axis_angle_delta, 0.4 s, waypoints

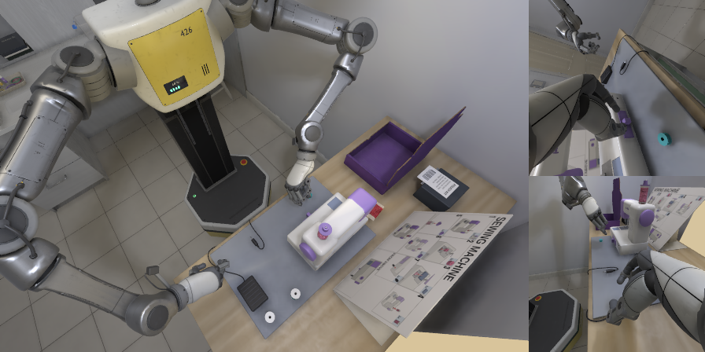R 544 -266 108, -48 27 -83, 49 87 1, 20, tips 15 25 122, 17 77 124, 6 47 80, -11 43 71. L 559 103 94, 52 2 -86, -10 99 -4, 13, tips 15 -30 134, 16 -71 135, 7 -47 77, -10 -43 71. Base. Camera 805 -187 901, -44 26 -86, 62 78 -8

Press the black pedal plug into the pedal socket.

right position: 1.1 4.8 -2.1; rotation: -0.08 -0.09 0.99 9.5; gripper: 1.6; thumb: 0.0 0.2 -0.1; index: 0.1 -0.9 -0.2; middle: 0.0 0.0 -0.2; ring: 0.0 0.0 -0.2
left position: -0.3 2.5 2.0; rotation: -0.21 0.59 0.78 16.7; gripper: 1.2; thumb: 0.0 -0.1 0.0; index: 0.0 0.0 0.0; middle: 0.0 0.0 0.3; ring: 0.0 0.0 0.1
base: 0.0 0.0 0.0
